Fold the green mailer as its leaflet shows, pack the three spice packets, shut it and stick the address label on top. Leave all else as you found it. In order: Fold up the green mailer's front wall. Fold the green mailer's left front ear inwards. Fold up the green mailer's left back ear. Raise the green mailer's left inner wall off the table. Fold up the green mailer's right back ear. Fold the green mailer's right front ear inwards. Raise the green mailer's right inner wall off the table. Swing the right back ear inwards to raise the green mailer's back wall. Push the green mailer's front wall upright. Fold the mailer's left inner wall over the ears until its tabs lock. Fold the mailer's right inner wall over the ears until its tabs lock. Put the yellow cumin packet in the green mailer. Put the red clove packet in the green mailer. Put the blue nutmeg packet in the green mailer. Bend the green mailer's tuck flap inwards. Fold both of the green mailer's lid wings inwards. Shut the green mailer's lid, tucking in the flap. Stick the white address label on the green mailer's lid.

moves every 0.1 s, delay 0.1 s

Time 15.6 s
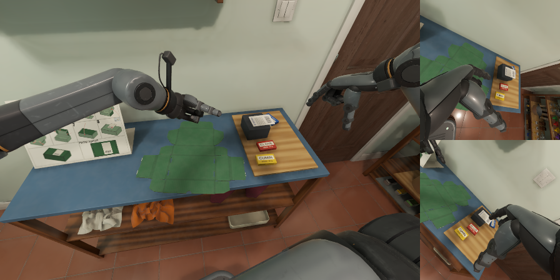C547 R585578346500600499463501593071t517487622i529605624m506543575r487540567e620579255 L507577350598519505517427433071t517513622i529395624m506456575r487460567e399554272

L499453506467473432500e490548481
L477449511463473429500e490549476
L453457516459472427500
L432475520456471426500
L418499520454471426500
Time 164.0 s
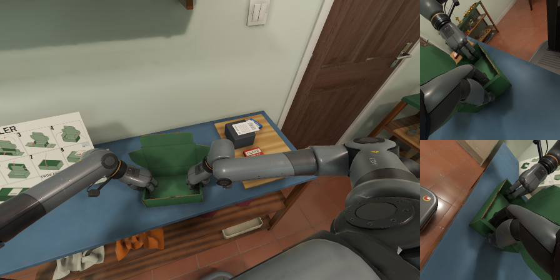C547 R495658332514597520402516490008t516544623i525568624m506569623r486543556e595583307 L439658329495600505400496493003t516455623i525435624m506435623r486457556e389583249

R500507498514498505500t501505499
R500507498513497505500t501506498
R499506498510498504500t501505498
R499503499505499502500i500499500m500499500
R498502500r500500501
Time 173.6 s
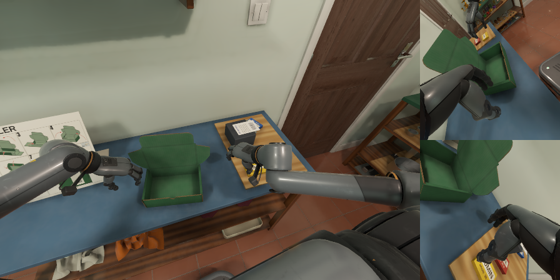C547 R534642348505599516440491579075t517501624i528592625m506593625r487540567e620570276 L427637324492600498414492449053t517488623i527419625m506419625r487460567e379569233

R536499515496525507500 L476497490498475501500
R536500514495525507500 L476496490498475501500
R533500513495523507500 L477496490498475501500
R520500508497514504500e501501494 L477497490498475500500
R507500503e500500499 L476496490498475501500
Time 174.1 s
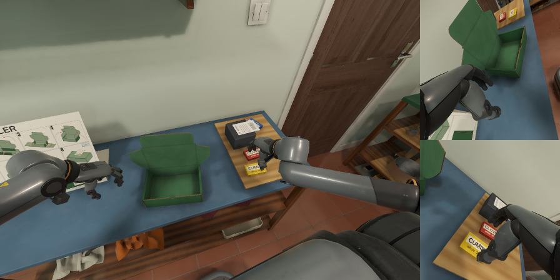C547 R551642355498600506477493597075t517501624i528592625m506593625r487540567e621570269 L414635318494599491447489416053t517488623i527419625m506419625r487460567e375563221

R500500501501501499500e500500501 L476496491498475501500
Re500500501 L478497491498477501500
R500500500500500500500 L487498494499486500500
hold
R500501500
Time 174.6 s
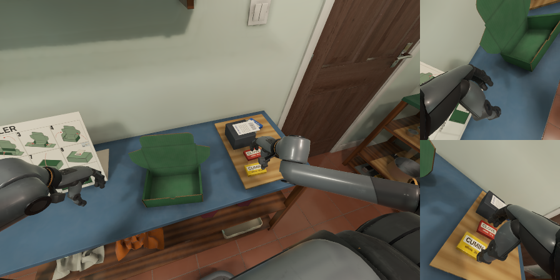C547 R551642355498600507478493597075t517501624i528592625m506593625r487540567e621570269 L406633314497599487476486404053t517488623i527419625m506419625r487460567e375560214

hold
hold
hold
R500499499 L499500499
R500499498 L499499498
hold
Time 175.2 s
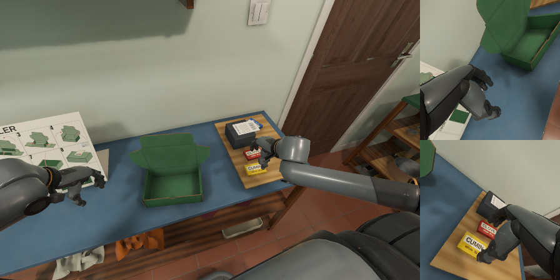C547 R551642355498600507478493597075t517501624i528592625m506593625r487540567e621570269 L406633314496599486475486404053t517488623i527419625m506419625r487460567e375560214

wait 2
Li500499500
Lt500506501i501493501m500496500r500501504
Lt500515501i501485501m500488501r500498524
Lt500521499i502479499m500480501r499472549
Lt500519498i501485499m500479500r496445549
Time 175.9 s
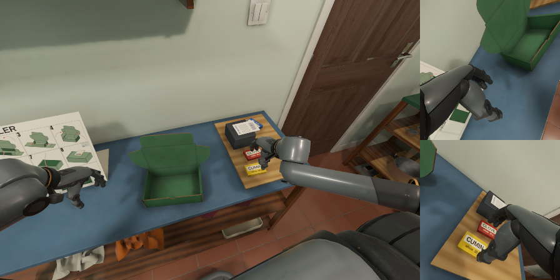C547 R551642355498600507478493597075t517501624i528592625m506593625r487540567e621570269 L406633314496599486475486404079t517501624i528404626m506407626r487458594e375560214

Li501491498m500486499r495437528
Li500496499r497464507
Lr498483498
Lr499492498
hold
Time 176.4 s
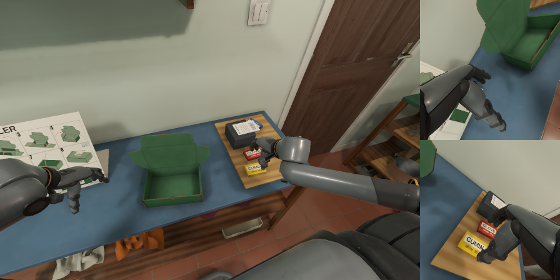C547 R551642355498600507478493597075t517501624i528592625m506593625r487540567e621570269 L406633314496599486475486404096t517513622i529394623m506393625r482396622e375560214

hold
hold
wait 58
R500520500 Lt500495502i500501501m500501500r500501500
R500537500 Lt500487502i499506501m500506500r501507500
R500536500 Lt500486502i499511501m500512500r501512500
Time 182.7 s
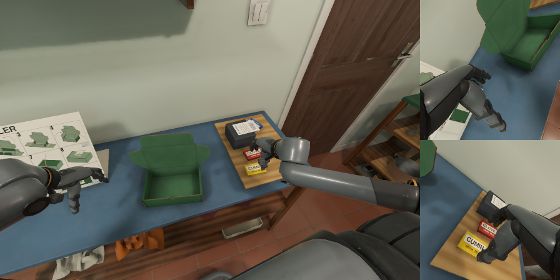C547 R551648355498600507478493597075t517501624i528592625m506593625r487540567e620576268 L406633314496599486475486404096t517511623i529395624m506394625r482394621e375560214

R500526500 Li499514501m500512500r501512500
R500521500 L500500500t500494500i499512500m500512500r501512500
R500518499 Li499511500m500512500r501512500
R500511499 Li499511500m500512500r501512500
R500504500 Lt500498498i499512500m500512500r501512500
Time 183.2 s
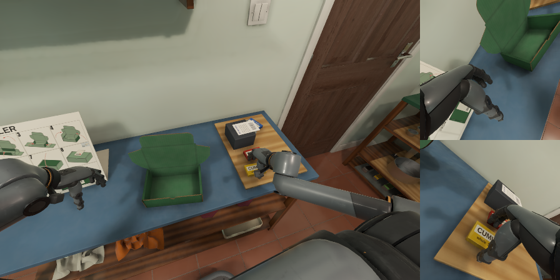C547 R551660355498600507478493597075t517501624i528592625m506593625r487540567e617585267 L406633314496599486475486404065t517497624i527416625m506415625r484415621e375560214

Lt500492499i499512500m500512500r501512500
Lt500490500i499512500m500512500r501512500
Lt500489500i499506500m500505500r500505500
Rm500500499 Lt500489500i500505500m500505500r500505500
Rt500503500i500496500m500496500 Lt500489500m500504500
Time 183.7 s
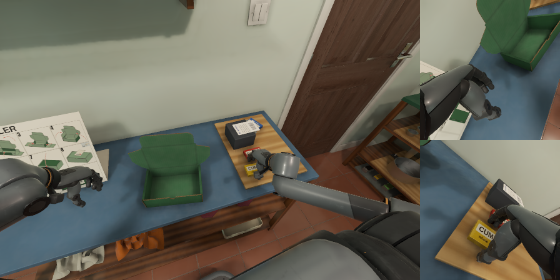C547 R551660355498600507478493597075t517501624i528592625m506593625r487540567e617585267 L406633314496599486475486404040t517486624i526430625m506428625r485429621e375560214

Rt500508500i499490500m500491500 Lt500499500m500502500
Rt500511500i499488500m500488500 Lt500496499i500504499m500503499
Rt500511500i499488500m500488500 Lt500497500i500500499m500501500
Rt500511500i499488500m500488500 Lt500496500i500501500m500501500
Rt501511500i500495500m500493500 Lt501492499i500503500m500502500
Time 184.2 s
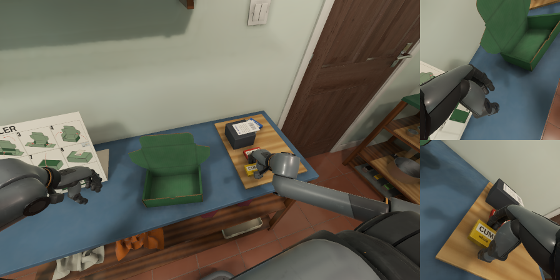C547 R551660355498600507478493597054t516508624i526578625m506579625r487540567e617585267 L406633314496599486475486404028t517477623i525434624m506432624r485431621e375560214

Rt501511500i500495500m500495500 Lt500498500i500499501m500499500
Rt501502500i500499500m500499500r500500499 Li500498500m500499500
Rt501505500i500496500m500497499r500500498
Rt501509499i500494499m500495498r500500497
Rt501510499r500500497
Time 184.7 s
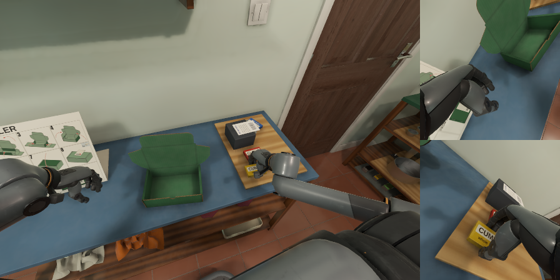C547 R551660355498600507478493597048t516509624i526574625m506575625r487541565e617585267 L406633314496599486475486404026t517475623i525432625m506432625r485431621e375560214

Rt501513499i500493499m500494499r500500497
R500494500r500500497
R500473500r500500497
R495457498r500500497e511469506
R481460488
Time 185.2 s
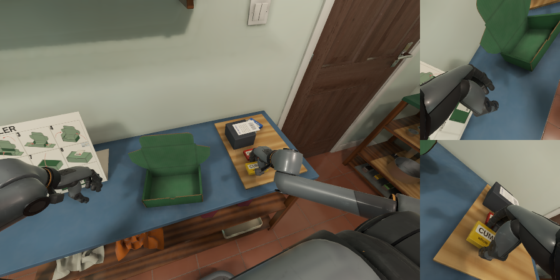C547 R550651354498600507478493597047t517510624i526573625m506574625r487541561e619578268 L406633314496599486475486404026t517475624i525432625m506432625r485431621e375560214

R468471479500501500500r500501497
R460485475500502500500
R455495475500502500500
R452500477500502500500t500513499r500501498e479536514
R450501481
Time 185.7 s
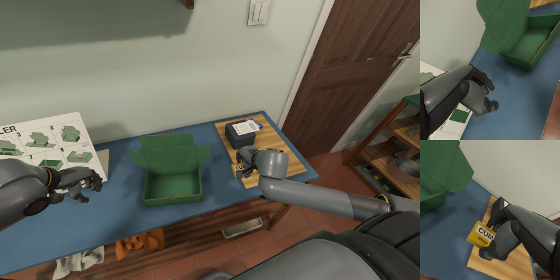C547 R529643342499600507481493598047t516510624i526573625m506574625r487542557e614588272 L406633314496599486475486404026t517475624i525432625m506432625r485431621e375560214

R449500484499501500500
R448500485499502500500
R448500486
R449499487500501501500
R448499486500502501500e452526517
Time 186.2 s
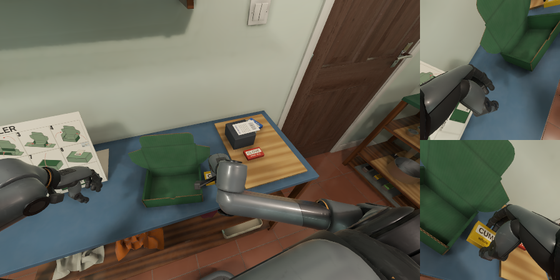C547 R501643334499600507484493598047t516510623i526573625m506574625r486542556e592608281 L406633314496599486475486404026t517475624i525432625m506432625r485431621e375560214

R448500486499502500500e449521517
R448500488499502500500e448517514
R448500491e447514512
R447499495500501501500e446510512
R447499499500502501500e446504511
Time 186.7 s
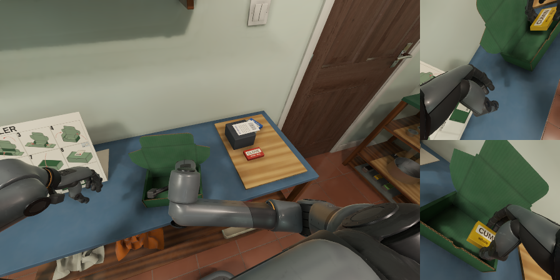C547 R473643329499600507487493599047t516510623i526573625m506574625r486542556e564617289 L406633314496599486475486404026t517475624i525432625m506432625r485431621e375560214

R447499502e447499510
R455500502500501500500e454496507
R474499501
hold
hold
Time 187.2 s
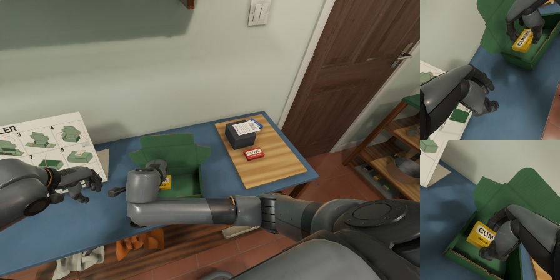C547 R455643329500600507489493599047t516510623i526573625m506574625r486542556e546617292 L406634314497599486475486404026t517475624i525432625m506432625r485431621e376560214

R502500501
R501505502t502512500r500501500
R500520504
R500533505
R501538506
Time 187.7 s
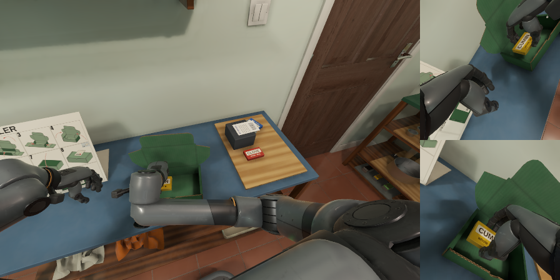C547 R455652331499600507489493599047t516510624i526573625m506574625r486543556e547617291 L406634314496599486475486404026t517475624i525432625m506432625r485431621e375560214

R501535505e503501498
R500526504e501500500
R500516502
hold
R500501500
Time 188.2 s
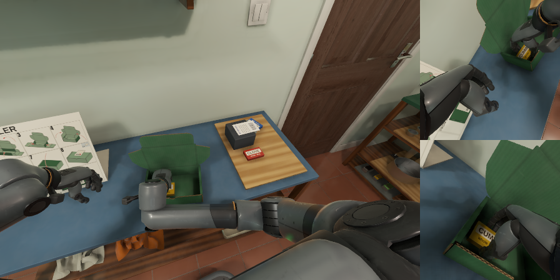C547 R455663333499600507489493599047t516510624i526573625m506574625r486543556e547618290 L406634314496599486475486404026t517475624i525432625m506432625r485431621e375560214

hold
hold
R500500500500501500500t500508499i500496499m500496499
Rt500502500i500499500m500499500
Rt500499500i500501500m500501500
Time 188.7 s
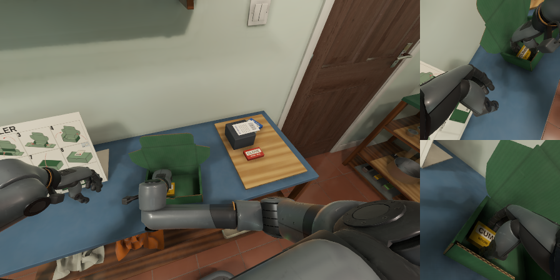C547 R454663333499600507490493599049t516509624i526574625m506574625r486543556e547618290 L406634314496599486475486404026t517475624i525432625m506432625r485431621e375560214

Rt500499500i500502500m500502500
Rt500499500i500502500m500502500
Rt500498500i500503500m500503500
Rt500494500i501509500m500509500r500499502
Rt501494500i501511500m500511500r500499505
Rt501496500r500499505
Rt501500500r500499505
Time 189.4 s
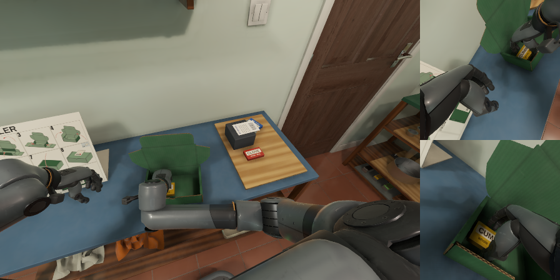C547 R455663333499600507490493599066t517503624i527585625m506585625r487542559e547618290 L406634314496599486475486404026t517475624i525432625m506432625r485431621e375560214

R500493499t500502500r500499505
R501474496t500504500r500499504
R504458492r500499503
R513457487500499500500r500499502e509499503
R523465484
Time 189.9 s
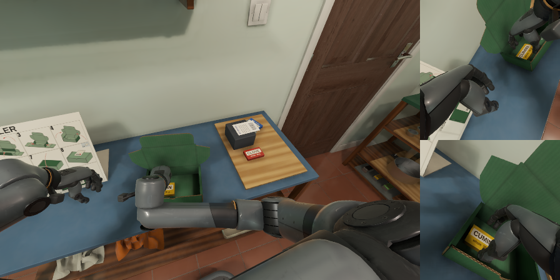C547 R456650330499600507490493599065t517506624i527587625m506587625r487541566e549618290 L406634314496599486475486404026t517475624i525432625m506432625r485431621e375560214

R535480481500498500500
R543493479500498499500
R547499479500498499500
R548500483500497499500e551494487
R550501493500497499500e555487489
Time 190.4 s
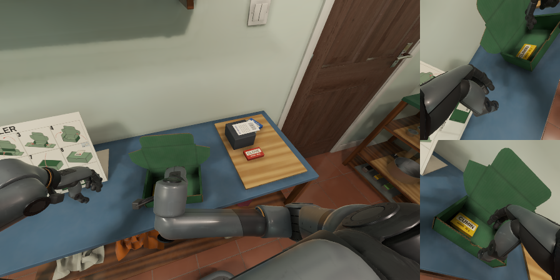C547 R476642320498600507486493599065t517506624i527587625m506587625r487540567e571618284 L406633314496599486475486404026t517475624i525432625m506432625r485431621e375560214

R550501504500497500500e556481490
R549501514500497500500e554475491
R547500520500497499500e550470491
R546499522500497499500e546465491 L500500500
R546499522500497500500e544461490
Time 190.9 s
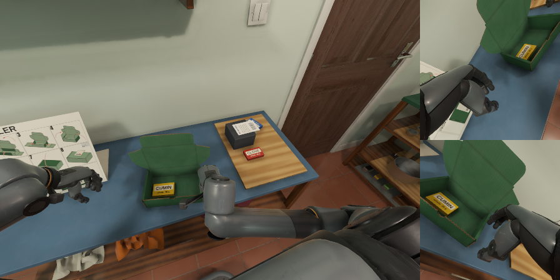C547 R503642325498600507480493598065t517506624i527587625m506587625r487540567e599603279 L406633314496599486475486404026t517475624i525432625m506432625r485431621e375560214

R547500522500497500500e542457489
R547500522500497500500e537453489
R547499522500497500500
R546499524500497500500
R542499528501497499500
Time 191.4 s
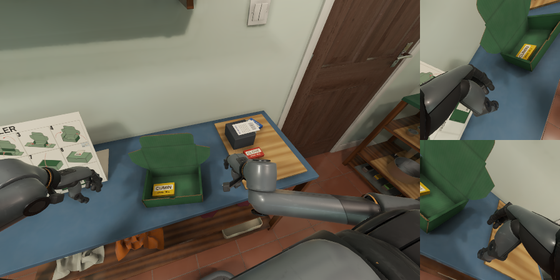C547 R528642337498600506474493596065t517506624i527587625m506587625r487540567e618578273 L406633314496599486475486404026t517475624i525432625m506432625r485431621e375560214

R537499533501498499500e510464502
R530499540500498500500
R525499545500498500500
R522499547500498500500
R520499547500498500500
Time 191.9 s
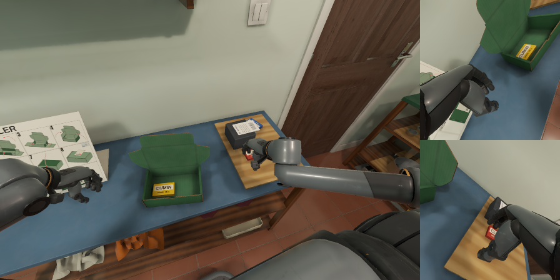C547 R545642358498600506470493595065t517506624i527587625m506587625r487540567e620565278 L406633314496599486475486404026t517475624i525432625m506432625r485431621e375560214

R520499547501498500500
R517499540
R509499523
hold
hold
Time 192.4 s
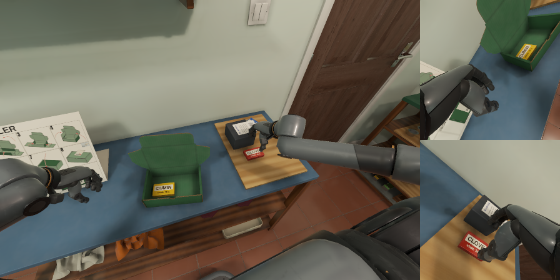C547 R553642376497600506467493594065t517506624i527587625m506587625r487540567e617565285 L406633314496599486475486404026t517475624i525432625m506432625r485431621e375560214

hold
hold
R502520499500501500500
R502538498500502500500
R501537498500502500500
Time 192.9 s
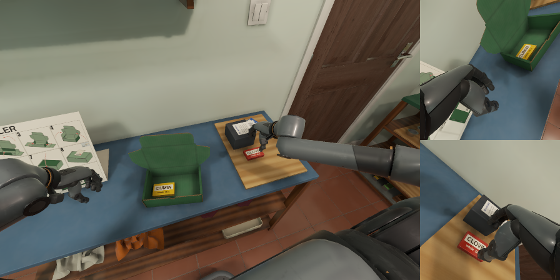C547 R553647376498600507469493595064t517506624i527587625m506587625r487540567e616572284 L406633314496599486475486404026t517475624i525432625m506432625r485431621e375560214

R501528499
R500524501
R500524501m500503500
R500520502m500503500
Rm500501500 L499502504499499500500
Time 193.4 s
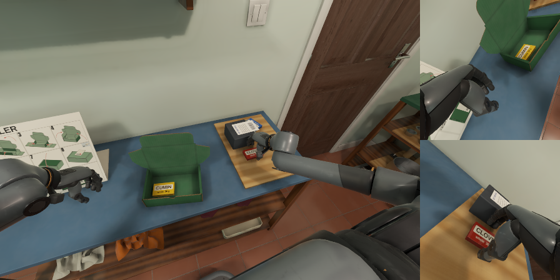C547 R553659376497599510470490595065t517506624i527587625m506588625r487540567e613583283 L406633315496599487475486404026t517475624i525432625m506432625r485431621e375560216

R499502504m500500499
Rm500502499
L500500500
R500501501 L501501502
Rt500503500i500497500m500496500
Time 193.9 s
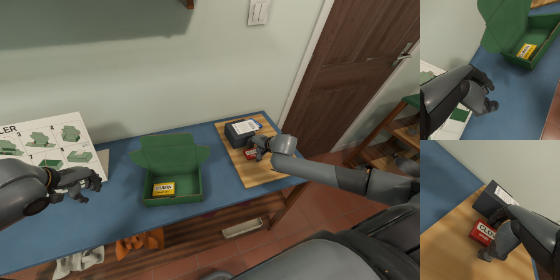C547 R553660376497600508470491595065t517506624i527587625m506587624r487540567e613582283 L406633314496599486476486404026t517475624i525432625m506432625r485431621e375560214

Rt500509500i499492500m500490500 L500500501
Rt500511500i499489500m500488500
Rt500511500i499489500m500488500
Rt500510500i500495500m500501500
Rt500501500i500500499m500501500
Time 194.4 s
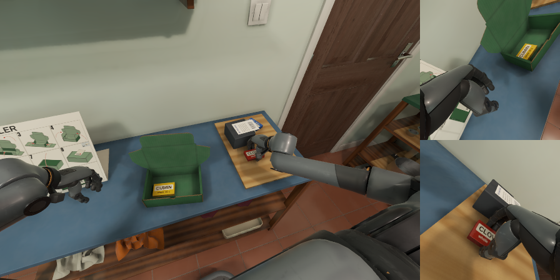C547 R553660376498600507470493595049t517512624i526577625m506577625r487540567e613581283 L406633314497599486476486404026t517475624i525432625m506432625r485431621e375560214

Rt501506499i500499499m500499499r500500498
Rt501508499i500495499m500494499r500500497
Rt501509499
Rt501510499i499493500m500493499r500500497
R500493499t500511499r500500497
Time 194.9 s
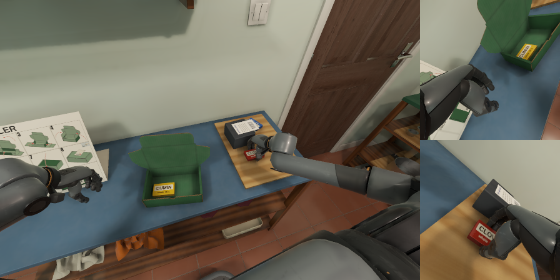C547 R553661376498600507470493595048t517513624i526577624m506577624r487540564e613581283 L406633314497599486476486404026t517475624i525432625m506432625r485431621e375560214

R500474498e508476502
R499458493r500500497
R496456482500501500500
R490468470
R482483462500502500500t501511499r500501498
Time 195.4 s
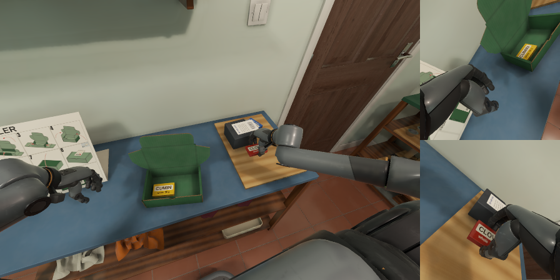C547 R552645370498600507471493595047t516513624i526577625m506577624r487540560e619566280 L406634314497599486476486404026t517475624i525432625m506432625r485431621e375560214

R476495457500502500500
R472500457499503500500 L500500500
R468501460499503500500r500501499e498520493
R462501466500503500500e492529500
R457501471500503500500e485539505
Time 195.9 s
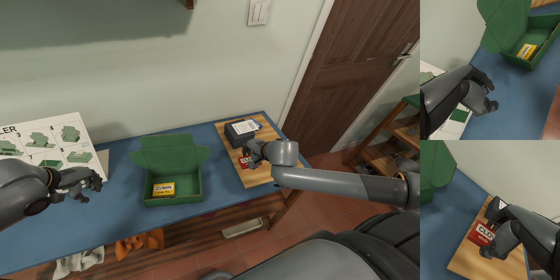C547 R538642348498600507475493597047t516513624i526577625m506577624r487542558e618574275 L406633314497599486476486404026t517475624i525432625m506432625r485431621e375560214

R454501474500503500500r500501499e479544509
R453501475499503500500
R454501476499503500500
R453501476499503500500
R452501478500504501500
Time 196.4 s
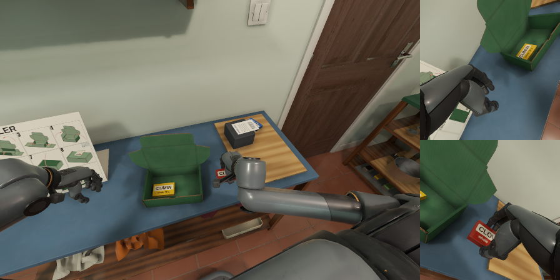C547 R513642334499600507481493598047t516513624i526577625m506577624r486543557e603599280 L406633314496599486476486404026t517475624i525432625m506432625r485431621e375560214

R451500483500504501500e453535515
R450500492499503500500e449528519
R449501501499503500500e446522519
R449501508500503500500e445516518
R456500510500502500500e453510516
